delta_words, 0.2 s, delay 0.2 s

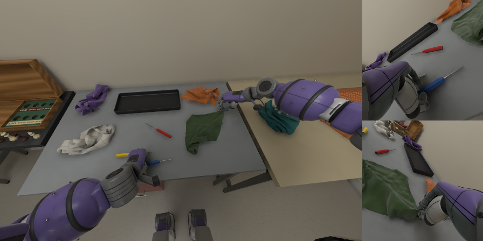R 229 494 417, -6 100 4, -84 -7 54, 0, tips 17 46 121, 23 56 126, 6 51 123, -10 43 56. L -153 532 145, 0 100 0, 17 0 -98, 3, tips 18 -33 107, 18 -58 108, 7 -45 63, -10 -42 56. Base. Head -5 55. Camera 1342, 0 82 57, 100 0 0

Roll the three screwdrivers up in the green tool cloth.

R right 0t501518491i497485494m499492496r500500500 L left 11 down 7 near 1 cw 3 close 3t500492496i501508496m500500500r500500500
